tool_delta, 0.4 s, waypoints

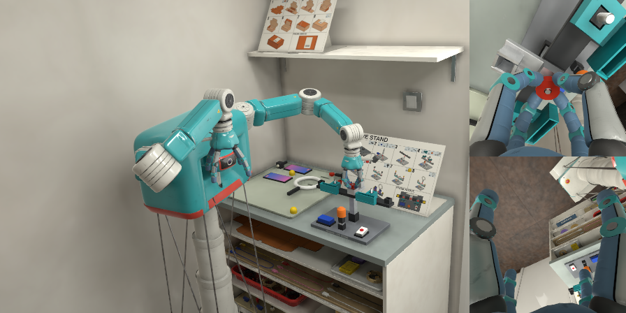R -78 508 1294, 0 100 0, 53 0 85, 126, tips 0 -73 123, 72 0 123, 0 72 123, -72 0 123. L 386 783 1699, 0 100 0, 51 0 -86, 20, tips 0 16 123, 16 0 123, 0 -17 123, -18 0 122. Base. Camera 961, -4 34 94, 99 11 0

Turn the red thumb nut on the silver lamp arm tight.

R500500500500500500500 L501500499500500604486t500485492i479500488m500519489r519500490 B500500500
